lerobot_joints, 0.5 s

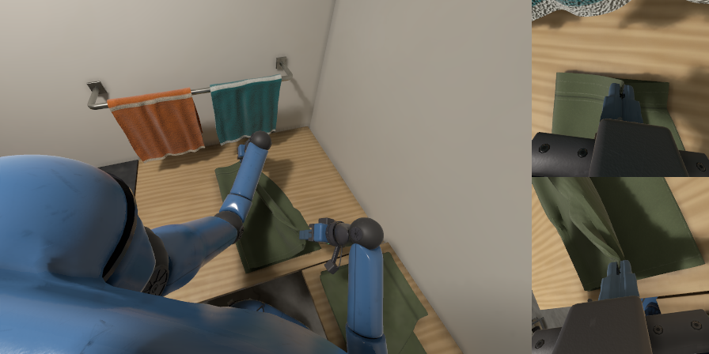R joints -21 0 122 33 -102 10, 398 33 747, 6 59 -80, 42 -75 -52, 3. L joints 7 28 79 -28 -89 22, 635 396 714, 20 51 -84, 59 -75 -31, 4. Torso joints 646. Base. Head 25 52. Camera 99 32 1405, 56 26 -79, 42 -91 0
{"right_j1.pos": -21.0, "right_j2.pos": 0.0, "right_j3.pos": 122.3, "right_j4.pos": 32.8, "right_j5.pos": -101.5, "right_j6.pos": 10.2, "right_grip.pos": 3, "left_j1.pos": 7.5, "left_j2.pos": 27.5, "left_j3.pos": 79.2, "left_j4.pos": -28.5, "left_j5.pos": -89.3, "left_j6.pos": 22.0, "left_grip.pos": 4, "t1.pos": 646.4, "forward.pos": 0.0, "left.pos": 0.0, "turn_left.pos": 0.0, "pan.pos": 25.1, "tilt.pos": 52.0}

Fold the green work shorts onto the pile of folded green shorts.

{"right_j1.pos": -14.0, "right_j2.pos": -0.8, "right_j3.pos": 113.5, "right_j4.pos": 39.9, "right_j5.pos": -97.1, "right_j6.pos": 6.2, "right_grip.pos": 0, "left_j1.pos": 3.4, "left_j2.pos": 35.6, "left_j3.pos": 60.2, "left_j4.pos": -37.3, "left_j5.pos": -90.5, "left_j6.pos": 28.2, "left_grip.pos": 0, "t1.pos": 646.4, "forward.pos": 0.0, "left.pos": 0.0, "turn_left.pos": 0.0, "pan.pos": 25.0, "tilt.pos": 51.9}
